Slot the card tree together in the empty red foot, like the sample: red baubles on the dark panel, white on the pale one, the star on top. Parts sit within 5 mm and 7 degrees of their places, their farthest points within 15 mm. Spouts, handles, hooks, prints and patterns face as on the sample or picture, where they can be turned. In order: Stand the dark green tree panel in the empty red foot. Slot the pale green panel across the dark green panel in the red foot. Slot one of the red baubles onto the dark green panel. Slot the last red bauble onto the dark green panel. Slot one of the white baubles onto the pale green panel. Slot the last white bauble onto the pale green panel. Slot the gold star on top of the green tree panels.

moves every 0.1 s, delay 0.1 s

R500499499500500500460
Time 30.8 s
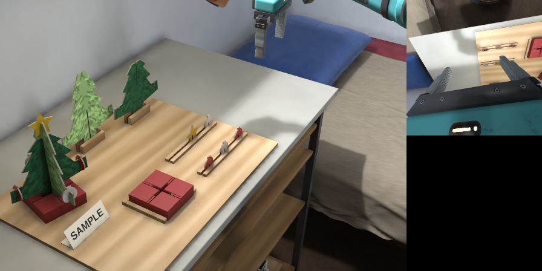C535 R538647550500600500454500411110

R496500501500497501460
R488501505499493503460
R479503509499488506460
R472505513498483508473
R468505515498481509500
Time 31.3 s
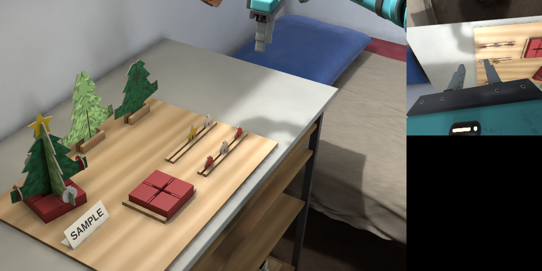C535 R532648553495600498466496406036

R467505516497480509500
R466505516497480509500
R466505516498479509500
R466505515498479510500
R466505515498480510500
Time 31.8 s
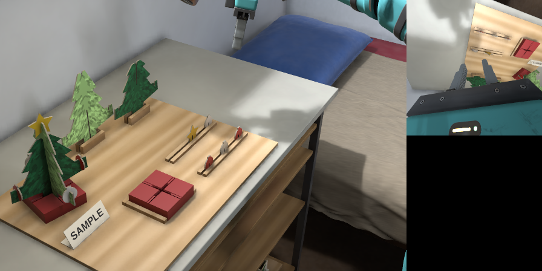C535 R517651561483598491498490400036

R467505515497480510500
R467505515497480509500
R467505515497480509500
R466504515498480509500
R467504515498480509500
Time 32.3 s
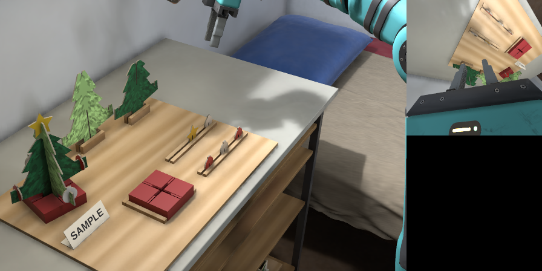C535 R503654567475595481527488404036

R467505514498480509500
R468505514497480509500
R467505514497480510500
R468504515497479510500
R468504515497479510500
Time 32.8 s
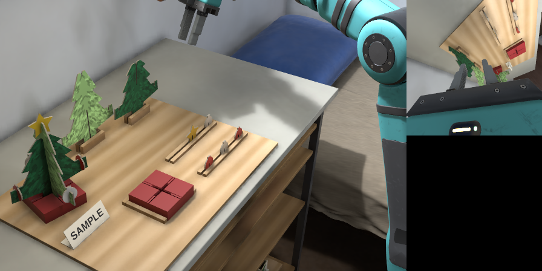C535 R487656575469589467559491420036

R468504515498480509500
R468505514498480509500
R469509511498481508500
R471515507497483508500
R476520501498488506500
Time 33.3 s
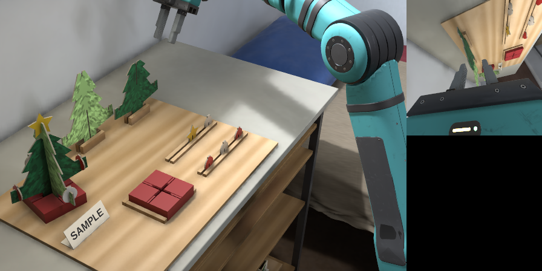C535 R473660581470584455581498442036

R484521495499493503500
R492515493
hold
R500502498
hold
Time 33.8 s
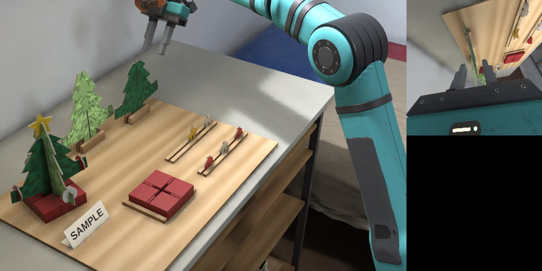C535 R469667580470583452585500447036

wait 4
R501497498
hold
hold
hold
R499500498
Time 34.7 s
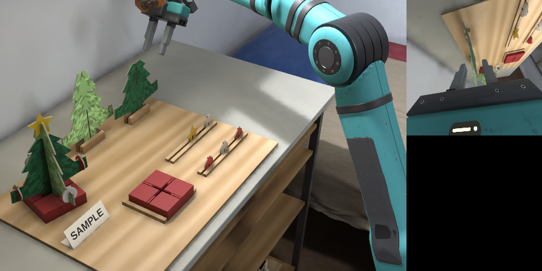C535 R469666580470583452585500447036

R494506495500500501500
R489515492
R485523488
R484527486
R486529483
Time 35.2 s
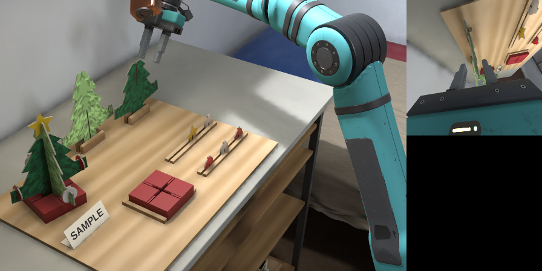C535 R464674577470582452585500447036

R488528482
R491524484
R493519486
R496511492
hold
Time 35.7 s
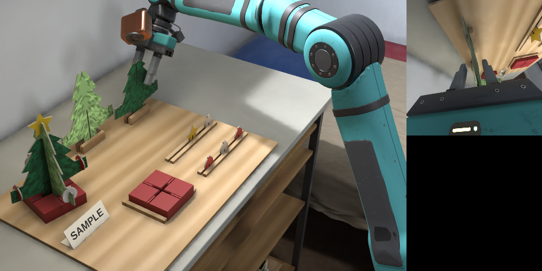C535 R460685571470582452585500447036

hold
R501498499500500500464
hold
hold
hold
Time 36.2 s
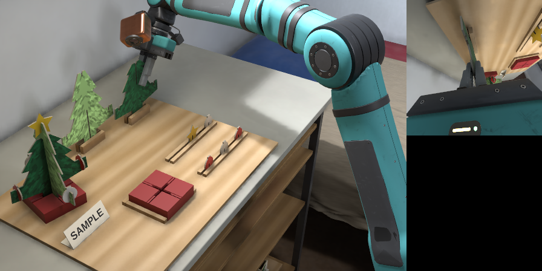C535 R460685571470582452585500447003

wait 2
R500487498
R500474498
R501457497
R502451494
R506456480
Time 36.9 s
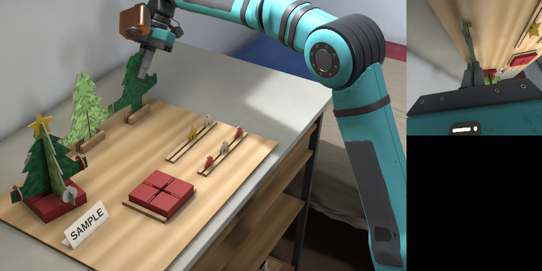C535 R460678570470582452585500447003

R509469463
R513484448
R515495441
R516502439
R516503439
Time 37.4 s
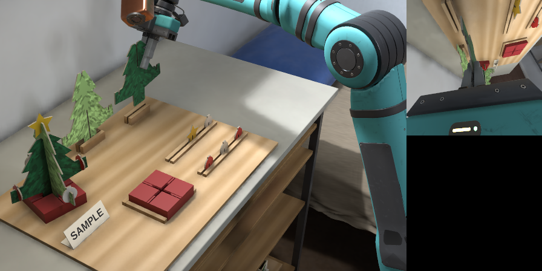C535 R464666552470582452585500447003

R516503438
R516503438
R516503438
R516502439
R516502439
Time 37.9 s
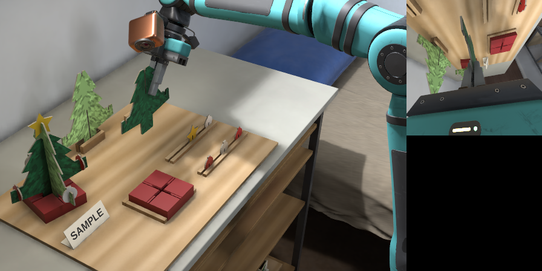C535 R471668526470582452585500447003

R516503439
R515503439
R515503441
R514506448
R512510457
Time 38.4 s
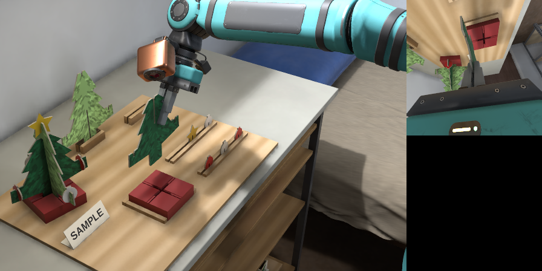C535 R478670499470582452585500447003

R508515472
R504517485499500500500
R502513495
hold
hold
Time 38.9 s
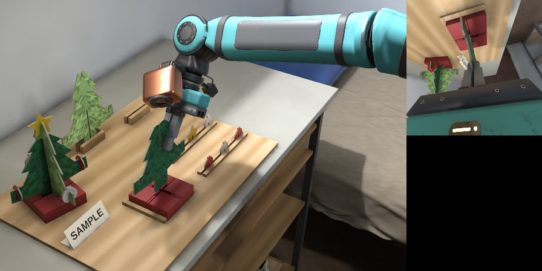C535 R480676490470582451585500447003

hold
R501501501
R501503502
R501506502
R501508500
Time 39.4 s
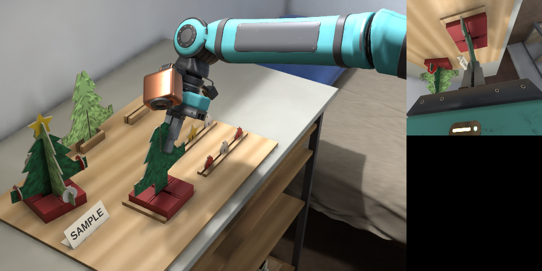C535 R480677490470582451585500447003

R501510499
R501512499
R501514500
R500514499
R501510499
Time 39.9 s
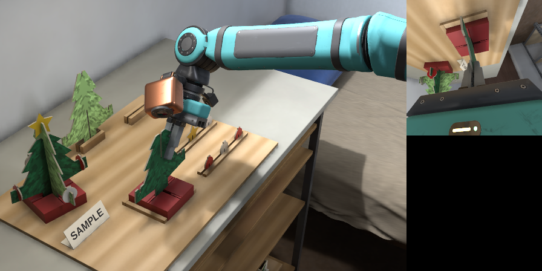C535 R480683490469582451585500447003

hold
R501501499
R500500499
R500499499
hold
